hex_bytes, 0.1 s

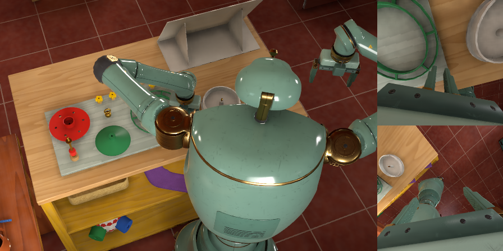R 485 1223 970, 1 100 0, 99 -1 -12, 110. L 21 1553 1045, 3 100 0, 99 -3 -17, 18. Camera 2393, 2 84 54, 100 -2 0

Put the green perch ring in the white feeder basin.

80080080080080080000080E7F379F800800800D61
